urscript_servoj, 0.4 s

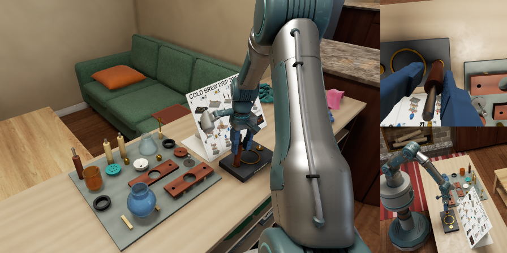R joints 29 41 100 0 39 -21, 525 -270 117, 0 0 -100, 13 99 0, 34. Torso joints 229. Base. Camera -33 223 713, 73 -39 -56, -47 -88 0
servoj([0.5012, 0.7153, 1.7512, 0.0029, 0.6754, -0.3696])
rq_move(160)
set_torso([0.229])
set_base([0.000, 0.000, 0.0000])

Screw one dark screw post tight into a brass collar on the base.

servoj([0.5080, 0.7139, 1.7559, 0.0162, 0.6718, -0.5439])
rq_move(219)
